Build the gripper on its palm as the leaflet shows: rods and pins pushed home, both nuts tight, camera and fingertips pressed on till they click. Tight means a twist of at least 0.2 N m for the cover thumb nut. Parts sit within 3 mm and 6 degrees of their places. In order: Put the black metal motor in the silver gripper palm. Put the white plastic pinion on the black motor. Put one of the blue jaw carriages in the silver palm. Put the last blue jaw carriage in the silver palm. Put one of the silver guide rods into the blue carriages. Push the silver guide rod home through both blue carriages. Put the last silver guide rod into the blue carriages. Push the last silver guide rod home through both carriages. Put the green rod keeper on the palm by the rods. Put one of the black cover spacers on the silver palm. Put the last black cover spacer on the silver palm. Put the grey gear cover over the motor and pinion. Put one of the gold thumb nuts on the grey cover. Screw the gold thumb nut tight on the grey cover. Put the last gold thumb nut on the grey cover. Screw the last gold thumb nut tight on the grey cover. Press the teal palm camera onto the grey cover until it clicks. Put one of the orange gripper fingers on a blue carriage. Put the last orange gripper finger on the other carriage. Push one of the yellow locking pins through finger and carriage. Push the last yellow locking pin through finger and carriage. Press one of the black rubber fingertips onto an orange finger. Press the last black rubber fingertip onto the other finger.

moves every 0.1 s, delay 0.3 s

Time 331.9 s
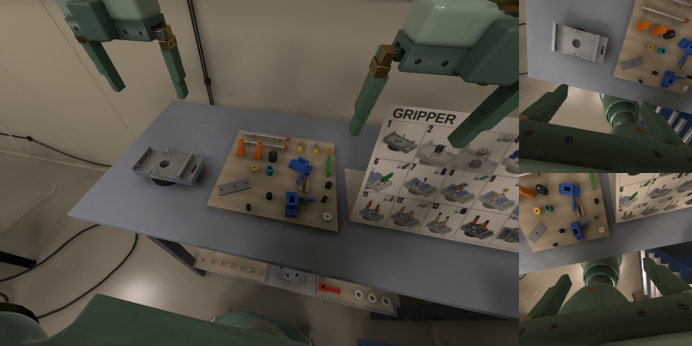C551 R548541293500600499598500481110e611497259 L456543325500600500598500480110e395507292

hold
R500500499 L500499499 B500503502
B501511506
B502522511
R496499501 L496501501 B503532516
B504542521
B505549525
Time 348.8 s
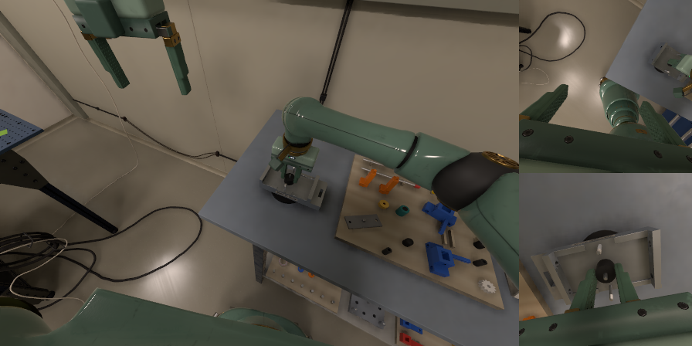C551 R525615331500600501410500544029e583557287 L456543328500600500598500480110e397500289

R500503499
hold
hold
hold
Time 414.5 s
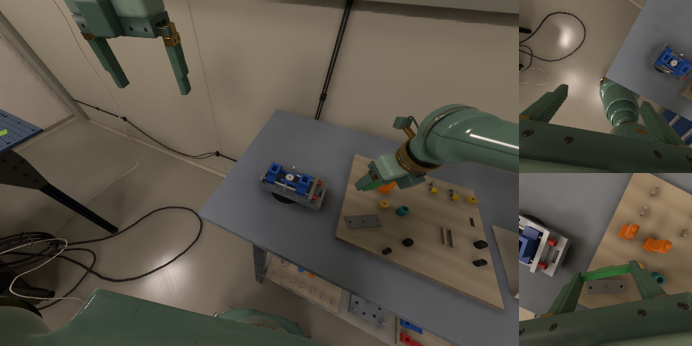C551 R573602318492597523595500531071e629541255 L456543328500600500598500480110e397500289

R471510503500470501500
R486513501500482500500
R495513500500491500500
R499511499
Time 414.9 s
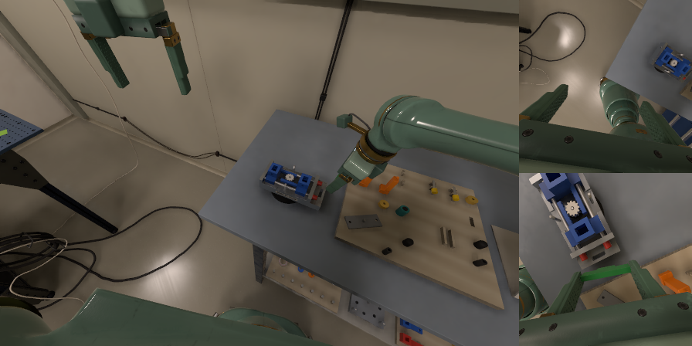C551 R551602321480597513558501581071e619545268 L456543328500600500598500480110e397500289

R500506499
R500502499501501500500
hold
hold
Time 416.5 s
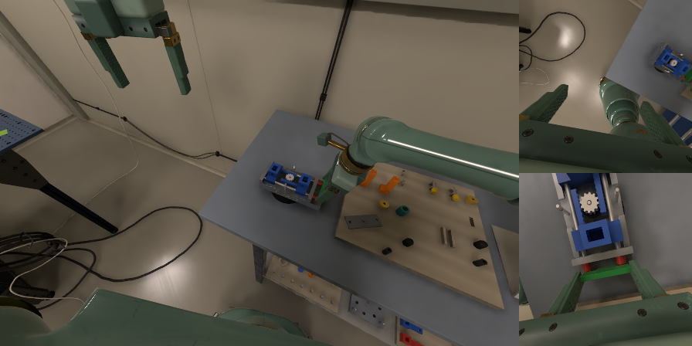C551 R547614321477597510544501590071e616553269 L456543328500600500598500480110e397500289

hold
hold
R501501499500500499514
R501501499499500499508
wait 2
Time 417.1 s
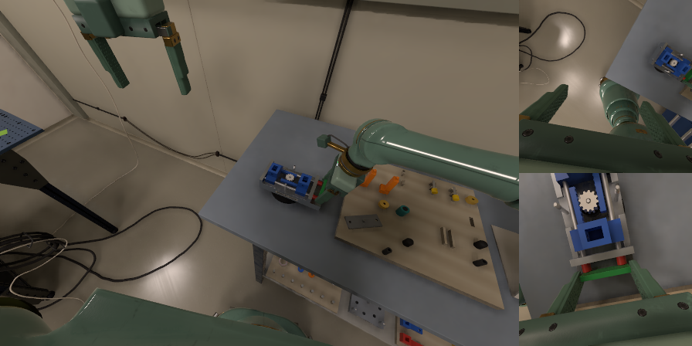C551 R548615321477597510544501590071e616553269 L456543328500600500598500480110e397500289

R499495500
R499488500
R501482498500498500500
R504478494500496499500
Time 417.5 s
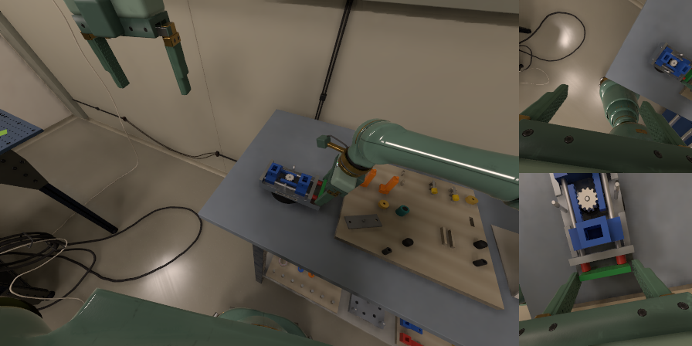C551 R548616321477597509544502590079e616553269 L456543328500600500598500480110e397500289

R510479487499492497500
R518484478498487496500
R523490472498484495460
R526493468499483495460
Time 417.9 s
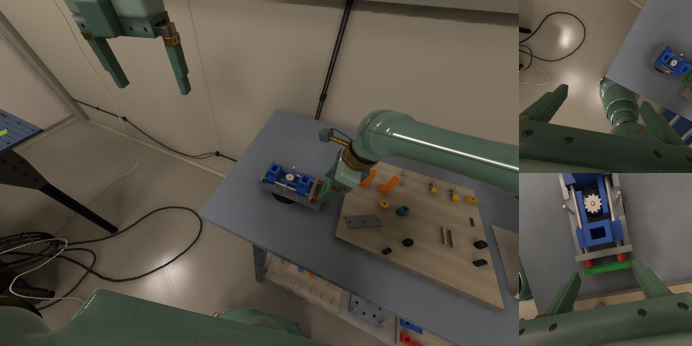C551 R548610320477597509542501591079e617550269 L456543328500600500598500480110e397500289

R528496465499482495470
R529498465499482494500
R530499465499482494500
R530500465499483494500
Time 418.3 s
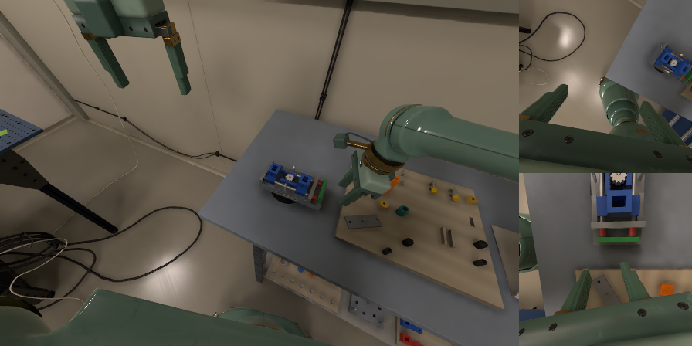C551 R556604311482598504524500597046e624545262 L456543328500600500598500480110e397500289

R529502466499483494500
R528505467500483494500
R525509471500483494500
R520513476500485495500
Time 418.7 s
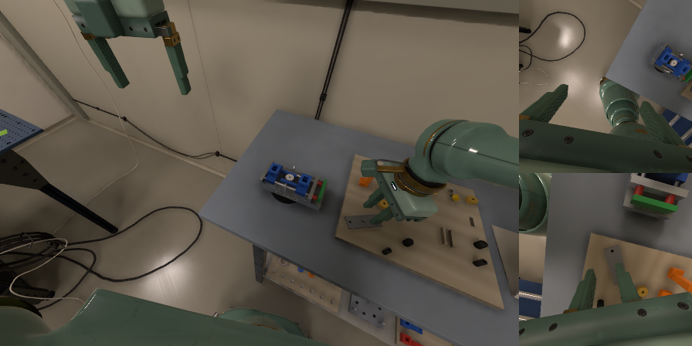C551 R570603295490600500495500600031e632544249 L456543328500600500598500480110e397500289

R513516485500489496500
R506517493
R501513498
hold
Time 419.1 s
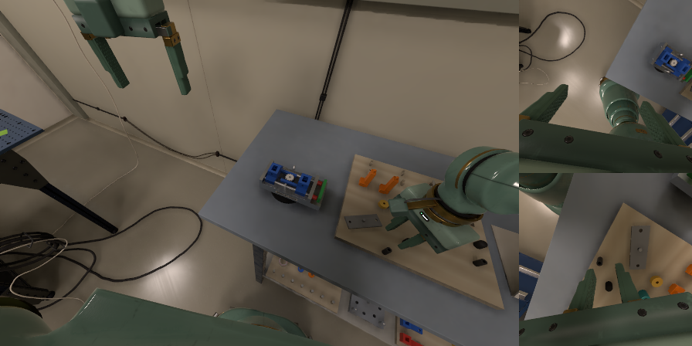C551 R580607283498600499472500596031e636544237 L456543328500600500598500480110e397500289

R500501500
hold
hold
hold
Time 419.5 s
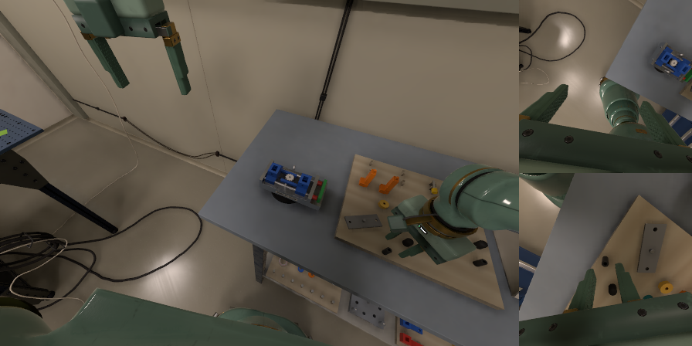C551 R581612281500600499468501595031e637547235 L456543328500600500598500480110e397500289

R500505500
R500512499
R499517499
R499518499
R500515499
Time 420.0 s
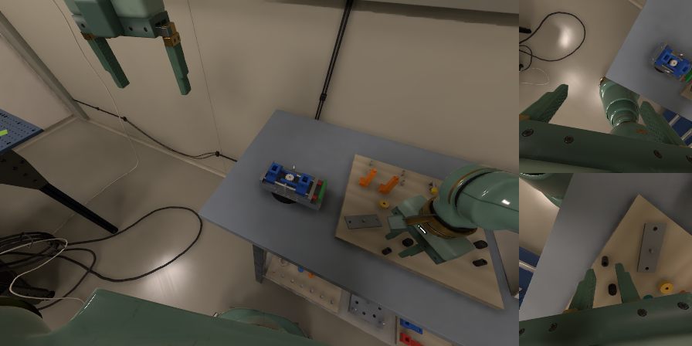C551 R582613281500600499468501595031e637547235 L456543328500600500598500480110e397500289

R500511500501500500500
R500506500
hold
hold
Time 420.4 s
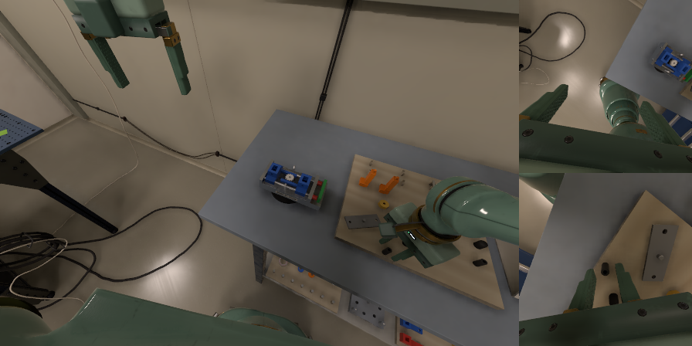C551 R581620281500600499468501595031e636550236 L456543328500600500598500480110e397500289

R500499499500500500469
hold
hold
hold
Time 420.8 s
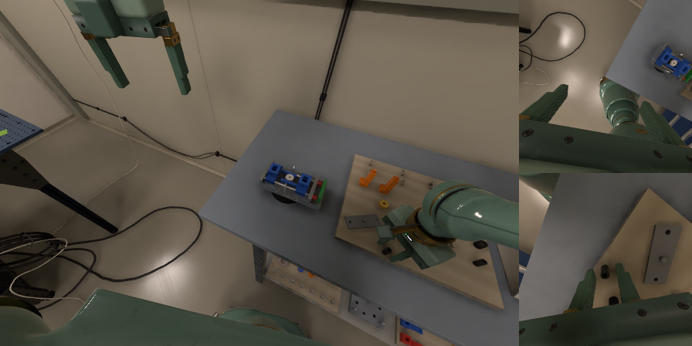C551 R581622281500600500468500595031e636551236 L456543328500600500598500480110e397500289

R500499500
R500494500
R500488500
R500485499
R500485499
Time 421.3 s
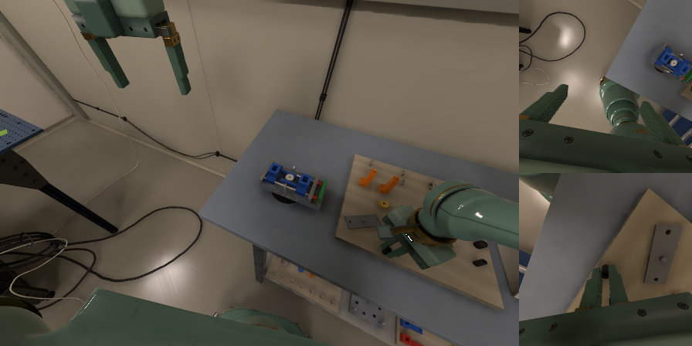C551 R581622281500600500468500595012e636551236 L456543328500600500598500480110e397500289

R500490500
hold
hold
hold
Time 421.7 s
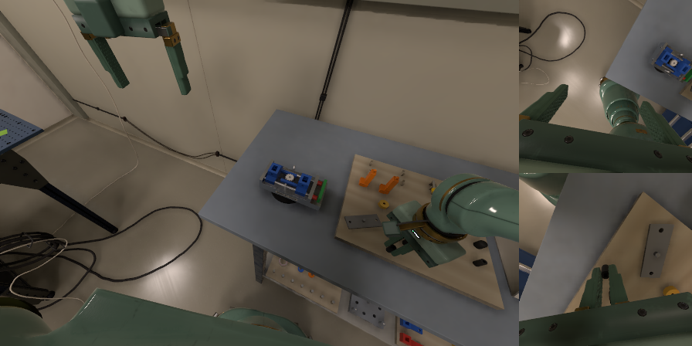C551 R581617281500600500468500595012e636548235 L456543328500600500598500480110e397500289

R497493502500498500500
R493486507500495500500
R484481518500492500500
R475481528500488500500
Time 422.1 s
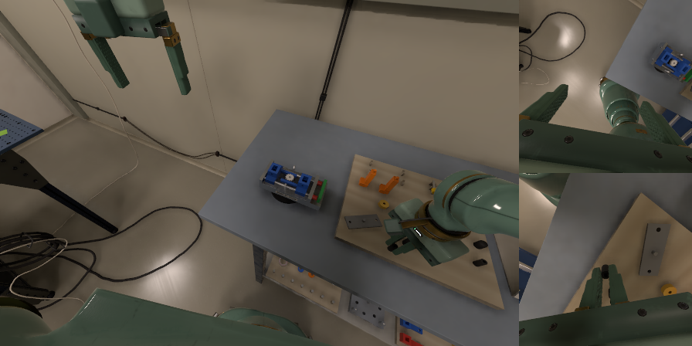C551 R581615281500600500468500595012e636548235 L456543328500600500598500480110e397500289

R469483535500486500500e480493547
R466486537500486500500
R465488538501487500500
R465489539501487500500
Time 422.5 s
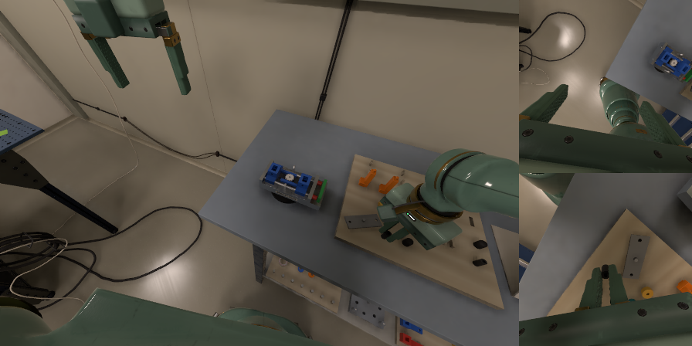C551 R575608288500600499457500590012e633547245 L456542328500600500598500480110e397500289

R466489539501486500500
R465490539501486501500
R465491538501487501500
R465490539501487500500
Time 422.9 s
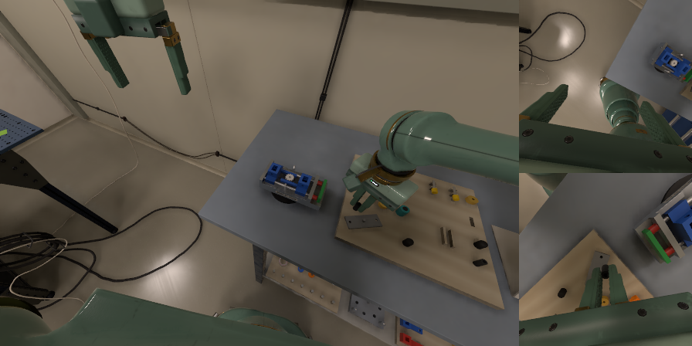C551 R561603304500600499440501580012e621544265 L456542328500600500598500480110e397500289

R465491539501486500500
R466493539501486500500
R468497537501486500500
R470502533502487501500
